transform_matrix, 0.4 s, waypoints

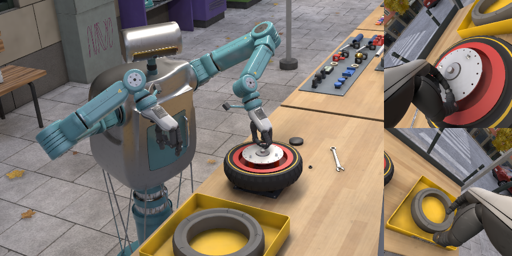R 447 -259 272, 0 0 -100, 100 -1 0, 32, tips 16 15 124, 15 79 126, 6 44 74. L 486 137 114, 0 0 -100, -97 23 0, 2, tips 18 -34 106, 19 -59 107, 6 -43 68. Base. Camera 1505 -1185 1020, -64 63 -44, 72 69 -8
right matrix: 0.008 1.000 0.002 0.447 1.000 -0.008 0.002 -0.259 0.002 0.002 -1.000 0.272; gripper: 0.032; thumb: 0.016 0.015 0.124; index: 0.015 0.079 0.126; middle: 0.006 0.044 0.074
left matrix: -0.231 -0.973 -0.002 0.486 -0.973 0.231 0.004 0.137 -0.003 0.003 -1.000 0.114; gripper: 0.002; thumb: 0.018 -0.034 0.106; index: 0.019 -0.059 0.107; middle: 0.006 -0.043 0.068
base: 0.000 0.000 0.000

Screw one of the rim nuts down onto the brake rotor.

right matrix: 0.008 1.000 0.002 0.448 1.000 -0.008 0.001 -0.259 0.001 0.002 -1.000 0.271; gripper: 0.031
left matrix: -0.769 -0.640 0.001 0.488 -0.640 0.769 0.003 0.136 -0.002 0.001 -1.000 0.114; gripper: 0.000; thumb: 0.018 -0.037 0.105; index: 0.019 -0.055 0.106; middle: 0.006 -0.044 0.063
